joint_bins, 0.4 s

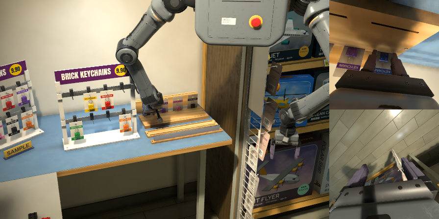R joints -46 26 -22 102 0 -50 34, 50 -240 27, 0 0 -100, 0 100 0, 94. L joints 12 47 -79 68 30 -35 92, 390 451 30, 64 33 -69, -47 89 0, 41. Torso joints 674. Base. Camera -1506 30 992, 89 16 -44, 17 -99 -1

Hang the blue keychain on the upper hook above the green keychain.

128 128 128 128 128 128 128 255 129 126 129 124 126 130 129 110 128 128 128 128
